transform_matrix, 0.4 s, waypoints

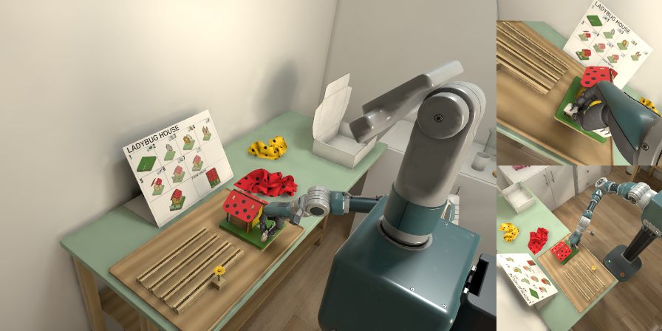R 465 -301 64, 15 11 -98, 98 8 16, 1, tips 15 38 124, 23 54 125, 6 54 125, -10 42 56, -22 41 51. Base. Camera -3 489 903, 49 -68 -54, -78 -62 7
matrix: -0.094 0.983 0.155 0.465 0.991 0.078 0.111 -0.301 0.097 0.164 -0.982 0.064; gripper: 0.001; thumb: 0.015 0.038 0.124; index: 0.023 0.054 0.125; middle: 0.006 0.054 0.125; ring: -0.010 0.042 0.056; little: -0.022 0.041 0.051
base: 0.000 0.000 0.000

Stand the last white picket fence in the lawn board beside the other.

matrix: -0.092 0.987 0.135 0.465 0.991 0.077 0.108 -0.301 0.096 0.144 -0.985 0.060; gripper: 0.000; thumb: 0.017 0.055 0.117; index: 0.021 0.046 0.122; middle: 0.005 0.046 0.121; ring: -0.011 0.042 0.056; little: -0.021 0.041 0.051
